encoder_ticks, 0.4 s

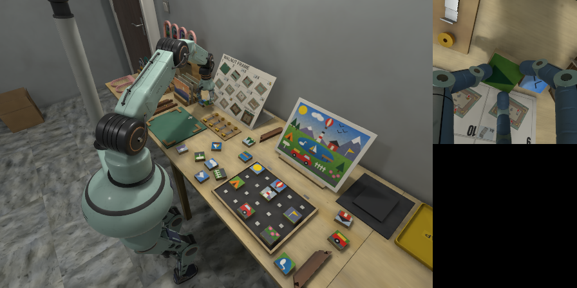R joints -37 59 59 -4 57 -49, 514 399 65, 0 1 -100, 4 100 1, 43, tips 0 -27 145, 28 14 146, -28 13 146. Torso joints 295. Base. Camera -41 -633 805, 37 63 -69, 85 -53 -4
1630,2718,2715,1997,2695,1495,43,0,-27,145,28,14,146,-28,13,146,295,0,0,2048

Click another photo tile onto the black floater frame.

1629,2711,2716,1998,2702,1495,28,0,-23,144,17,10,143,-17,10,143,295,0,0,2048
